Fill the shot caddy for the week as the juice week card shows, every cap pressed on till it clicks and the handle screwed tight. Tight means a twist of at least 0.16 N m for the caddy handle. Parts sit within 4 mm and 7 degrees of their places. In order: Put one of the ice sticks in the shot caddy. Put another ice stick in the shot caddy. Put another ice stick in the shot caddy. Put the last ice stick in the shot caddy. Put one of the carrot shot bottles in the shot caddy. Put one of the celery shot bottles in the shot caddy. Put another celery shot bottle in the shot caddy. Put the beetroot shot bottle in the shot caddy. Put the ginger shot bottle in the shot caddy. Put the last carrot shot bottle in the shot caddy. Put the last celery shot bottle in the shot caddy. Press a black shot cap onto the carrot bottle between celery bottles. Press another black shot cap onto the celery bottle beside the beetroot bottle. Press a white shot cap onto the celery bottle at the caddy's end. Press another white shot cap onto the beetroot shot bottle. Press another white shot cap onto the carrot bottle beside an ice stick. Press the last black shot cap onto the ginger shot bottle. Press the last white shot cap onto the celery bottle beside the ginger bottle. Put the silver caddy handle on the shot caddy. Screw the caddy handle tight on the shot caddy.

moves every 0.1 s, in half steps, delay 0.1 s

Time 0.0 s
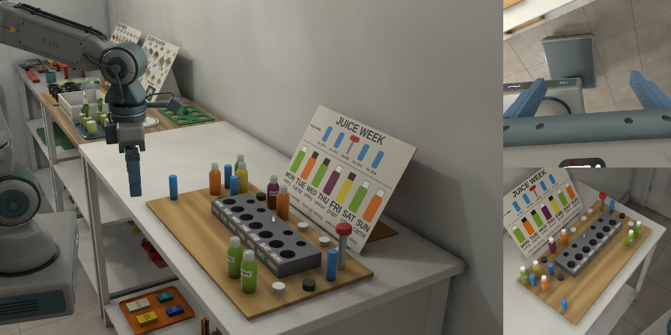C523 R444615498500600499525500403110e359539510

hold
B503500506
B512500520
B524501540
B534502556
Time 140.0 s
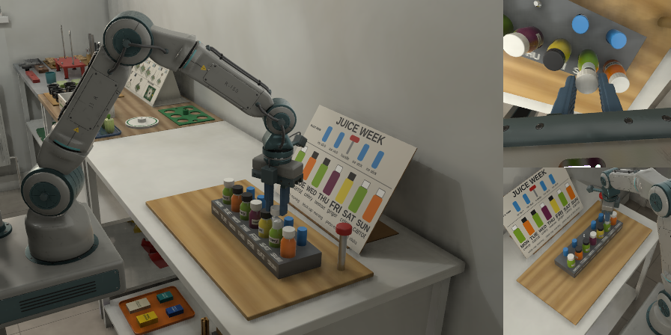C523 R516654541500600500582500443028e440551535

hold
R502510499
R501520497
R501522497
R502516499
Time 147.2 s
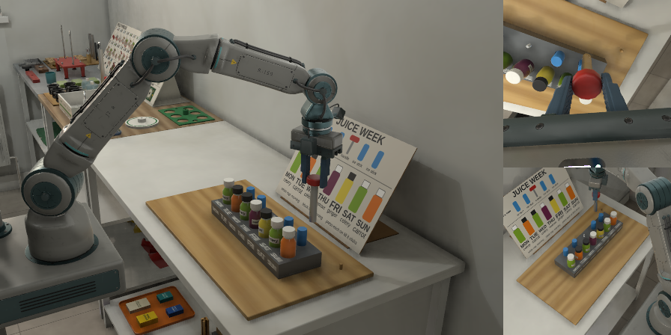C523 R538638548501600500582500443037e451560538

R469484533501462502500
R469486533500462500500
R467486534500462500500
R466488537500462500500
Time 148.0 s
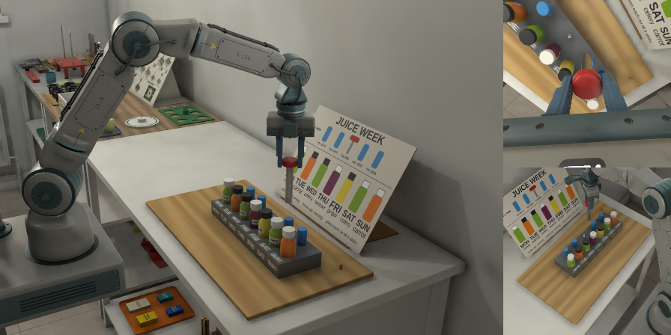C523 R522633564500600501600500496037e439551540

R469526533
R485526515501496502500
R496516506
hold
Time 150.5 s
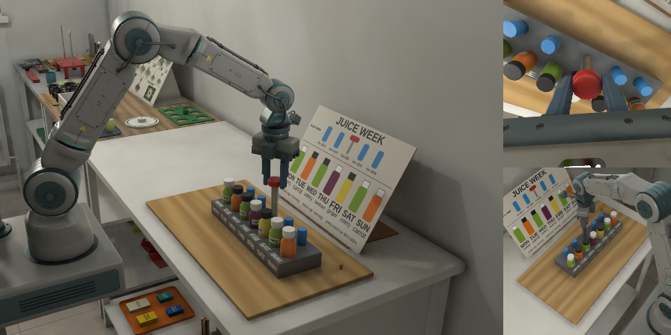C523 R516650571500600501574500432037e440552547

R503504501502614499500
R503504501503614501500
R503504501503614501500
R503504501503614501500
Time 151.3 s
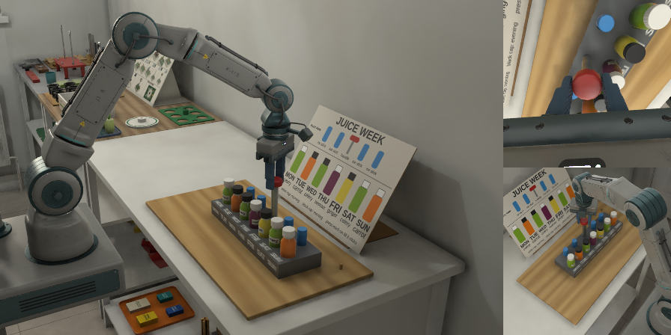C523 R516651571500600500430500428037e438553557

R503502501502614499500
R503502501502614499500
R501502502502614499500
R501502502501614497500
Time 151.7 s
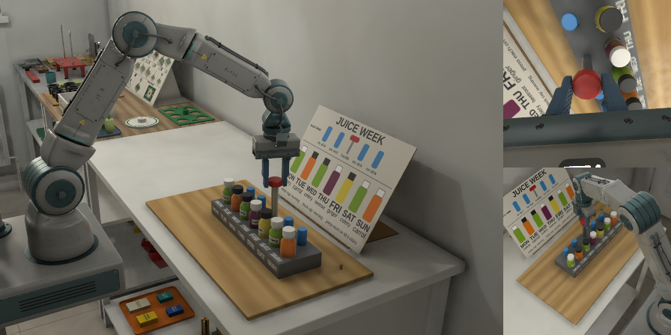C523 R516651571499600501400499491037e437554561

R500502500502612499500
R500502500500604500500
R500500500500568500500
R500500500500528500500
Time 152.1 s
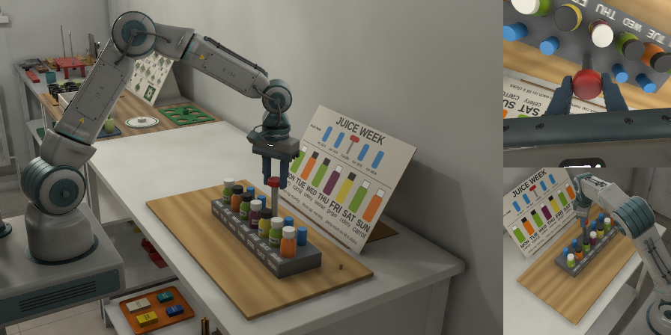C523 R517651571500600501427500569037e435556567

hold
hold
R501502502500500500513
hold
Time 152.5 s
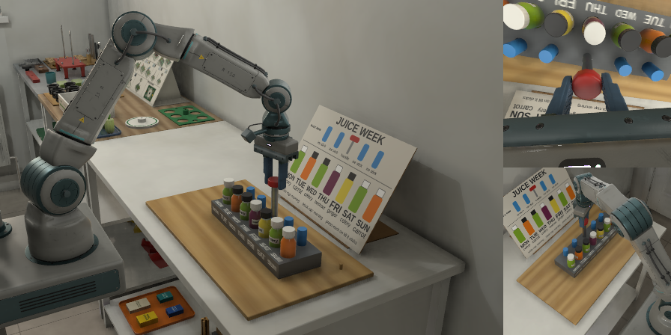C523 R517651571500600501431500573037e435556568

hold
hold
R499498498500492500500
R499500498500454500500
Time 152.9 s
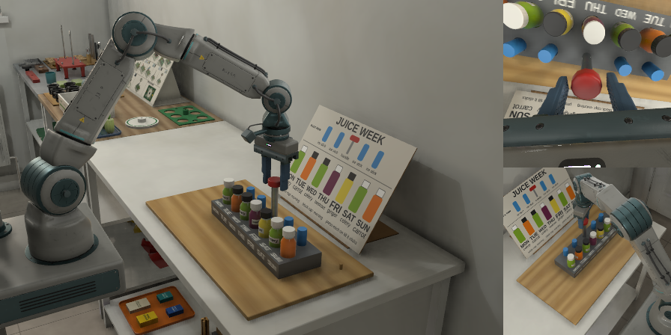C523 R517651571500600501431500572050e435556568

R499500498500412500500
R502500499497388499500
R500498500499384498500
R500500500500384500500
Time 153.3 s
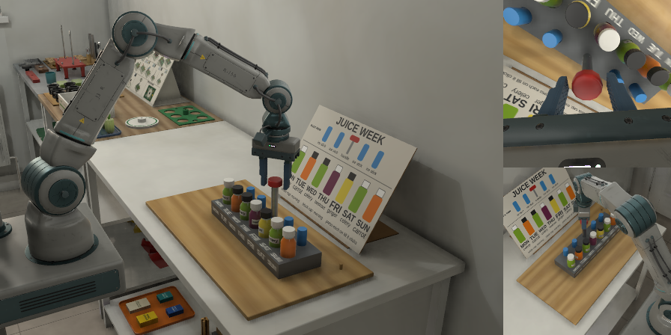C523 R517651571500600500402500519050e436554562

R499500498498384501500
R502500499497384499500
R500500500499384498500
R499500498500384500500
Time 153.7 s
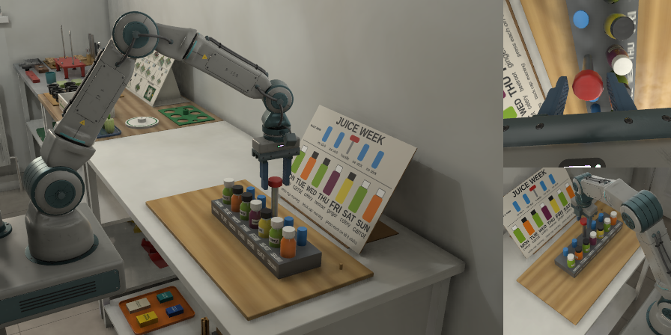C523 R517651571500600500419501441050e438553557

R499500498498384501500
R500500500498384501500
R500500500500384500500
R500500500500384500500
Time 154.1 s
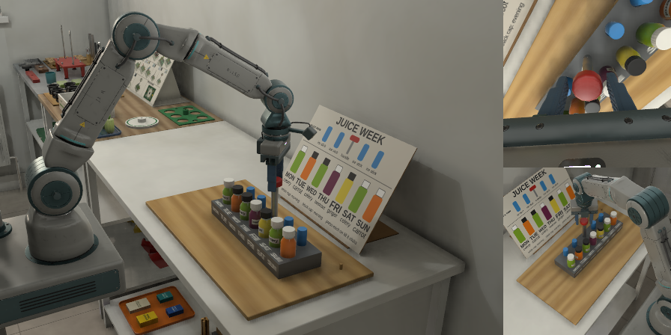C523 R517651571500600501489501401050e439553552

R500500500498382501500
R500500500497382499500
R500502500500384500500
R500500500500384500500
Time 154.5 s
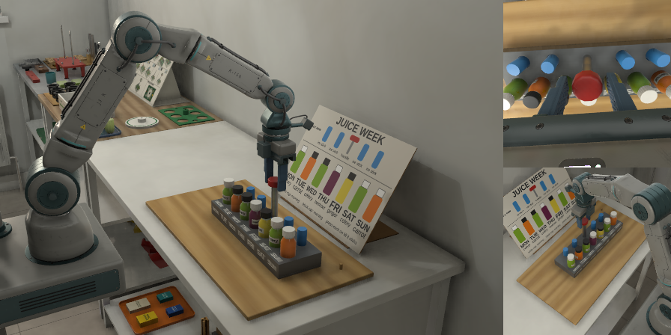C523 R517651571500600501558500419050e440553548

R500500500498384501500
R500500500497384499500
R500502500498384501500
R500502500500384500500
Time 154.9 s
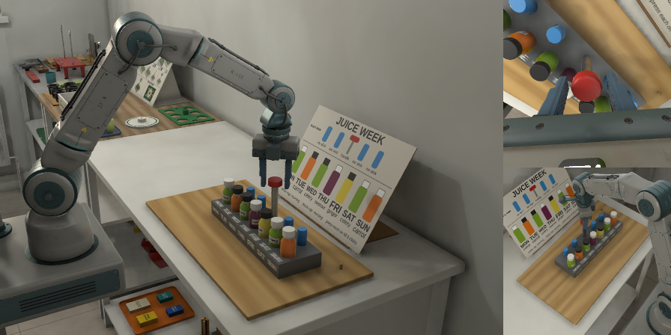C523 R517651571500600500599500488050e442553543

R500502500500384500500
R500500500500384500500
R500500500498384501500
R502500499498384501500
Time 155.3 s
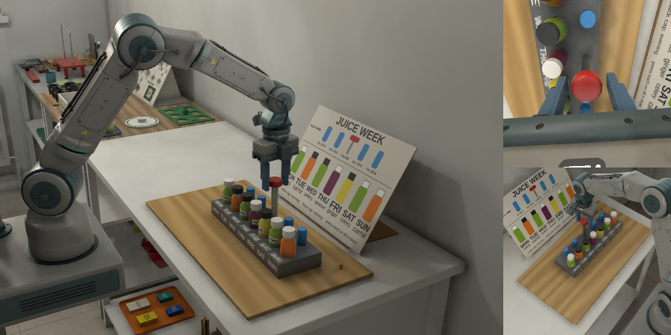C523 R517651571500600501569499572050e444554537

R500500500500390500500
R499500498500428500500
hold
hold
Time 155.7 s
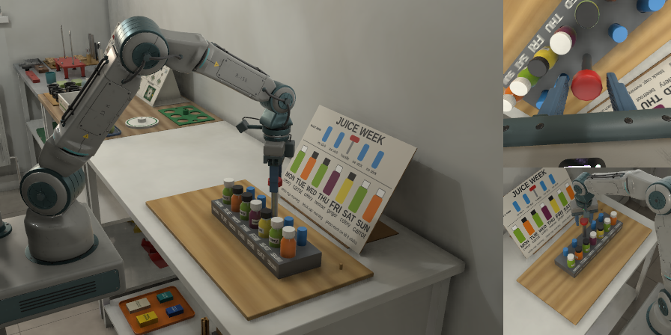C523 R517651571500600501514499599050e445555533

hold
R500500500500500500483
hold
hold
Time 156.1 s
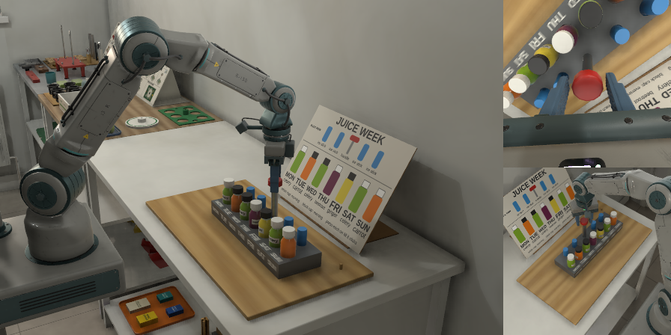C523 R517651571500600501513499599037e445555533

hold
R500500500500508500494
R500500500500546500500
R500500500500588500500
R500500500502612499500
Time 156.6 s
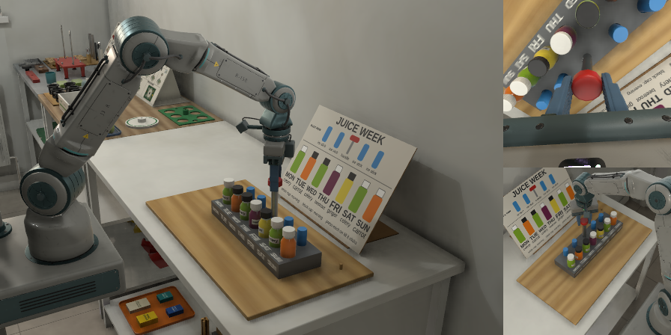C523 R517651571500600501533499594037e445554535

R500498500502616499500
R501498502502618499500
R501498502502618499500
R501498502501616497500
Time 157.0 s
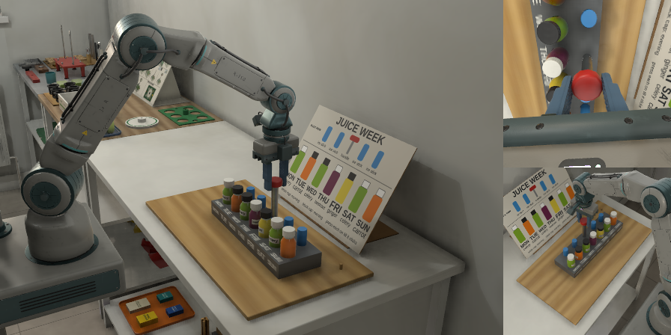C523 R517651571499600501587500548037e443553539

R501498502501616497500
R501498502501616497500
R501496502502616499500
R503496501502616499500
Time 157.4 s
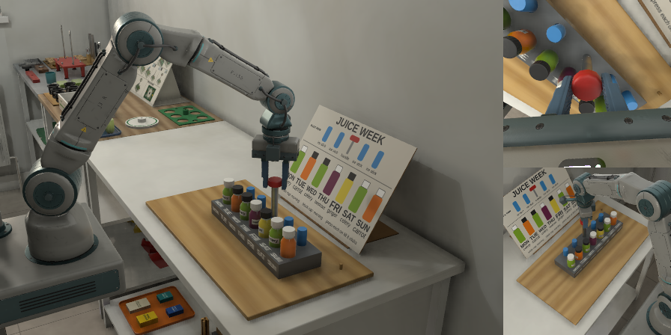C523 R516651571500600501595500468037e441553544

R503496501502618499500
R503496501502618499500
R503496501502616499500
R503496501502616499500
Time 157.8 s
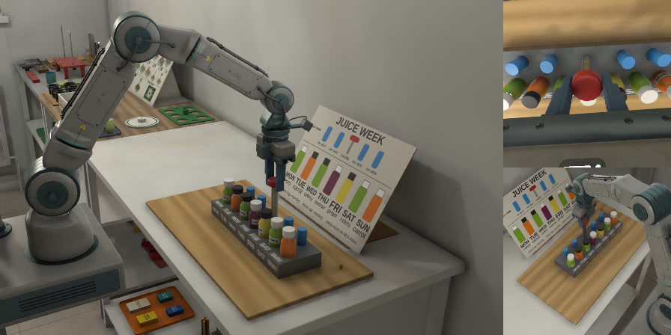C523 R516652571500600501540501409037e440553549

R503496501502616499500
R503496501502616499500
R503494501502616499500
R503494501502618499500
